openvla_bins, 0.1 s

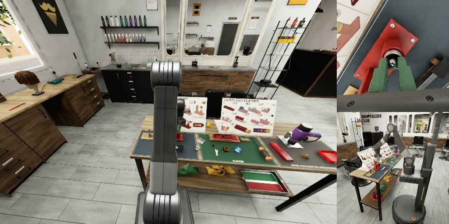R 72 134 865, 0 82 57, 58 47 -67, 15. Base. Camera 1551, 0 -82 -57

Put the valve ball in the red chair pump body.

128 128 128 128 128 128 59 128 128 128
